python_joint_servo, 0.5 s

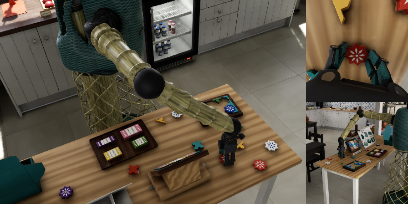R joints 102 47 36 88 -76 -46 7, 759 -431 804, 0 0 -100, 41 -91 0, 63. Torso joints 765. Base. Camera 757 -1415 2134, -25 67 -70, 95 29 -6
arm.servo_j([1.782, 0.815, 0.631, 1.533, -1.328, -0.802, 0.123])
arm.gripper.move(0.063)
torso.move(0.765)
base.move(0.000, 0.000, 0.000)

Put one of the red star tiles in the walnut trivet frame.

arm.servo_j([1.848, 0.823, 0.610, 1.590, -1.329, -0.825, 0.166])
arm.gripper.move(0.053)
